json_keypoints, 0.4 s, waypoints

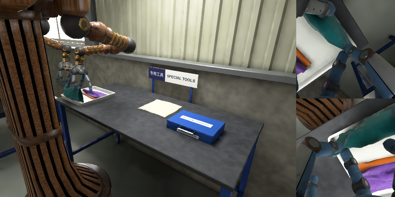R 291 241 140, -20 -7 -98, 92 34 -21, 0, tips 0 -20 177, 115 0 177, 0 -2 177, -116 0 177. L 273 437 145, -20 -5 -98, -95 -23 21, 0, tips 0 12 183, 116 0 177, 0 -6 182, -116 0 177. Base. Camera -353 -1090 579, 69 63 -36, 68 -74 1
{"right": {"points": [314.0, 249.2, 257.4, 281.3, 237.5, 142.2, 299.7, 244.2, 138.0], "thumb": [0.0, -20.3, 177.2], "index": [115.5, 0.0, 177.3], "middle": [0.0, -2.0, 177.5], "ring": [-115.8, 0.0, 177.0]}, "left": {"points": [297.2, 442.6, 262.4, 263.3, 434.5, 147.2, 282.3, 439.0, 143.0], "thumb": [0.0, 12.0, 183.1], "index": [115.5, 0.0, 176.8], "middle": [-0.1, -6.1, 182.1], "ring": [-115.7, 0.0, 176.8]}, "base": [0.0, 0.0, 0.000]}

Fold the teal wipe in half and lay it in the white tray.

{"right": {"points": [316.4, 249.7, 247.2, 282.6, 237.1, 132.3, 300.8, 244.0, 127.9], "thumb": [0.0, 2.5, 162.6], "index": [115.8, 0.0, 176.9], "middle": [0.0, -34.3, 150.6], "ring": [-116.1, 0.0, 176.3]}, "left": {"points": [299.4, 443.2, 252.9, 264.4, 434.3, 138.0, 283.4, 439.0, 133.6], "thumb": [0.0, -24.2, 159.1], "index": [116.3, 0.0, 176.7], "middle": [-0.1, 37.5, 149.7], "ring": [-116.1, 0.0, 176.7]}, "base": [0.0, 0.1, 0.000]}
